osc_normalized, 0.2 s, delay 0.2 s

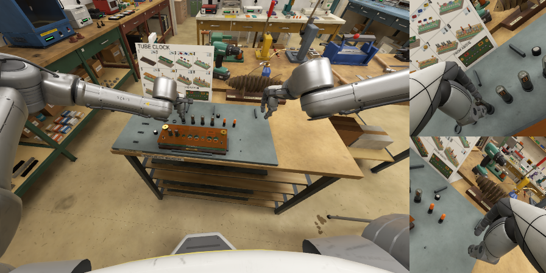R 567 -281 167, 0 0 -100, 100 -1 0, 10, tips 15 32 134, 17 70 135, 7 47 80, -11 43 71. L 687 65 72, 0 0 -100, -99 17 0, 3, tips 16 -36 134, 17 -65 135, 7 -47 76, -11 -44 67. Base. Head -4 50. Camera 133 -7 556, 64 -5 -77, -7 -100 0

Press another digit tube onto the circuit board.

[0.000, 0.000, 0.000, 0.000, 0.000, 0.000, 0.79, 0.000, 0.000, 0.000, 0.000, 0.000, 0.000, 0.000, 0.000, 0.000, 0.000, 0.000, 0.000, -0.202, -0.049, 0.141, -0.001, -0.004, -0.012, 1.00, 0.000, 0.000, 0.000, 0.000, 0.000, 0.000, 0.001, -0.001, -0.016, 0.000, -0.006, -0.007, 0.000, 0.000, 0.000, 0.000, 0.000]
